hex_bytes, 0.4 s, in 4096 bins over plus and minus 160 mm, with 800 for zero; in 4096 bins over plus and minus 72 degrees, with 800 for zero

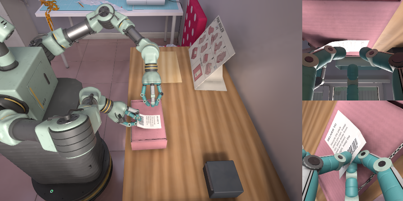R -54 704 506, 75 66 5, -66 75 -5, 0, tips 0 -9 144, 5 0 146, -4 0 147. L 14 673 580, 4 74 -67, 84 34 43, 24, tips 0 20 146, 17 -10 146, -17 -10 147. Base. Camera 1586, 1 75 66, 100 -1 0

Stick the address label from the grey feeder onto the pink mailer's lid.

804801805800800800AAA8008008008008008008008008006E4754A03800800800D3B800800800800800800800800800800800800
